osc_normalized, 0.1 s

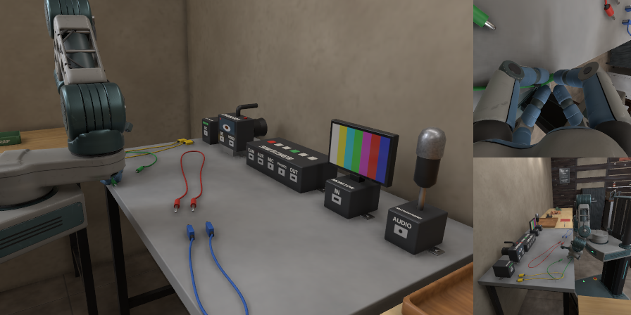R 322 54 23, -17 -67 -72, -91 -17 37, 16, tips 0 -19 156, 16 0 155, 0 16 155, -17 0 155. Base. Camera -237 -788 391, 76 57 -31, 60 -80 0

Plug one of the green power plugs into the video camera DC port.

[-0.005, 0.002, -0.004, -0.043, -0.049, -0.006, 0.87, 0.000, 0.007, -0.003, -0.009, 0.000, -0.001, 0.000, -0.006, -0.003, 0.008, 0.000, -0.003, 0.000, 0.000, 0.000]
